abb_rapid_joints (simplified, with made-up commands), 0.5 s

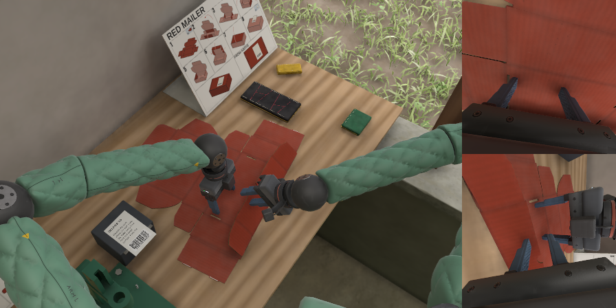R joints 99 60 -113 140 -142 47 -26, 609 -123 63, 57 47 -67, 52 42 74, 33. L joints 106 21 -116 107 -71 62 114, 661 -66 16, -13 -10 -99, 61 -79 0, 80. Torso joints 590. Base. Camera 41 175 1149, 54 -23 -81, -40 -92 0
T_ROB_R: MoveAbsJ [99.1,59.5,-112.8,140.4,-141.9,46.6,-26.4], v10, fine, tool0;
T_ROB_R: g_MoveTo 32.7;
T_ROB_L: MoveAbsJ [106.2,21.0,-116.4,107.0,-71.2,62.0,114.3], v10, fine, tool0;
T_ROB_L: g_MoveTo 79.6;
Set_torso [590.1];
Set_base [0.0,0.0,0.0];

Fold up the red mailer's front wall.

T_ROB_R: MoveAbsJ [98.8,59.3,-112.7,140.1,-142.3,46.5,-26.1], v10, fine, tool0;
T_ROB_R: g_MoveTo 32.6;
T_ROB_L: MoveAbsJ [105.2,21.0,-116.8,106.9,-71.8,61.2,113.8], v20, fine, tool0;
T_ROB_L: g_MoveTo 80.0;
Set_torso [588.7];
Set_base [0.0,0.1,0.0];
